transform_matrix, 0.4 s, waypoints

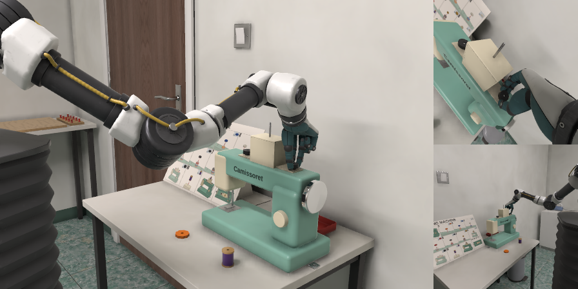R 549 -531 255, 0 0 -100, 100 2 0, 19, tips 15 30 124, 24 64 126, 6 64 125, -10 43 56, -22 42 51. Base. Camera -429 -879 559, 84 49 -24, 51 -86 1
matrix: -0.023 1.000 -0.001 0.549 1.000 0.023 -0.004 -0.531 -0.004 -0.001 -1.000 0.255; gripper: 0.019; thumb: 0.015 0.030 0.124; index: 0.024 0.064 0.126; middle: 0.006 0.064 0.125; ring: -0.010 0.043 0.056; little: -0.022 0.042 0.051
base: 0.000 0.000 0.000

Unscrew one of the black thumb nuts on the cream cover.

matrix: -0.036 0.999 0.000 0.548 0.999 0.036 -0.002 -0.530 -0.002 0.000 -1.000 0.255; gripper: 0.024; thumb: 0.015 0.026 0.124; index: 0.024 0.067 0.126; middle: 0.005 0.067 0.125; ring: -0.011 0.043 0.056; little: -0.021 0.042 0.051
